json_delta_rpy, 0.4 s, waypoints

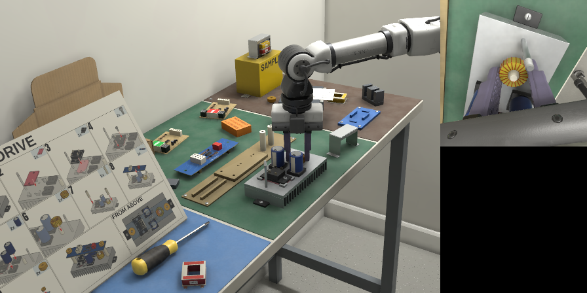R 663 135 49, 0 0 -100, -60 -80 0, 31. Base. Camera -306 831 697, 79 -41 -46, -49 -87 -7

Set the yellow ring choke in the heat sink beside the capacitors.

{"arm": {"position": {"x": 0.0, "y": 0.0, "z": 0.1}, "grip": 0.37}}
